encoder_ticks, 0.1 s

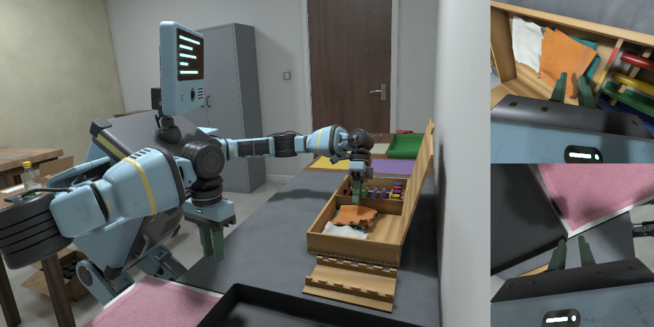R joints 143 57 -90 120 -74 98 -11, 438 -252 135, 0 0 -100, -97 25 0, 24. L joints 120 43 -76 61 -71 88 -163, 647 299 63, -1 -49 -87, 1 87 -49, 21. Torso joints 275. Base. Camera 821 -790 495, -45 86 -25, 89 45 -9
3671,2694,1027,3419,1207,3163,1927,24,3408,2541,1185,2743,1243,3055,195,21,275,0,0,2048

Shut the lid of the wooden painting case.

3671,2694,1027,3419,1207,3163,1927,24,3428,2541,1190,2726,1243,3081,194,21,275,0,0,2048
